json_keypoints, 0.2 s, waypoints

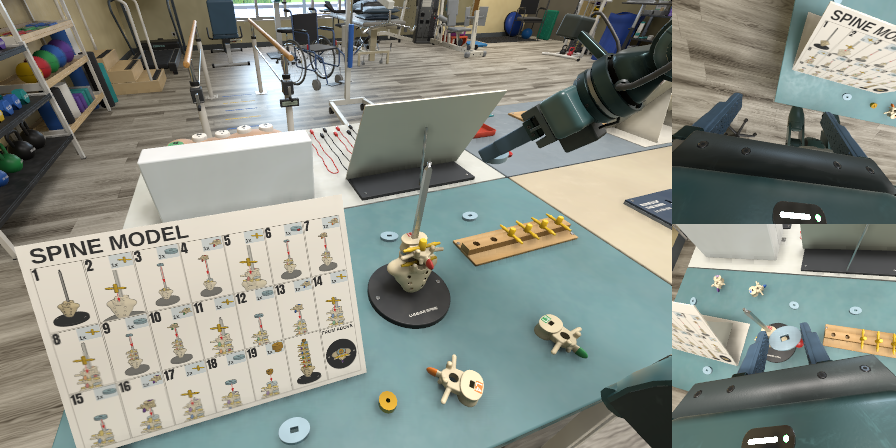R 449 -390 328, 64 24 -73, 36 -93 1, 45. L 361 298 380, 0 0 -100, 0 -100 0, 110. Base. Head -18 38. Camera 111 -27 525, 75 -24 -62, -31 -95 0
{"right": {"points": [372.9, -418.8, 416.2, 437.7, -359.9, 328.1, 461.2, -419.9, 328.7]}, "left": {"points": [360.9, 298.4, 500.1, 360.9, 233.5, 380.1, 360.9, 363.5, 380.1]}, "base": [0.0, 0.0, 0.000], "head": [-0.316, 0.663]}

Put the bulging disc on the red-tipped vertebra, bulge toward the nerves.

{"right": {"points": [372.0, -339.8, 419.7, 452.5, -310.1, 331.8, 455.0, -362.1, 332.0]}, "left": {"points": [361.1, 298.5, 500.0, 361.1, 233.5, 380.0, 361.1, 363.5, 380.0]}, "base": [-0.7, -0.1, 0.000]}
